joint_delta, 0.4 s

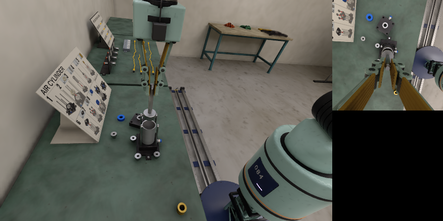R joints 18 18 117 0 45 71, 608 -192 1147, 0 0 -100, -100 0 0, 15. Torso joints 157. Camera 660 254 1433, -19 -74 -64, -98 14 12

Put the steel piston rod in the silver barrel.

R500517516500467500485
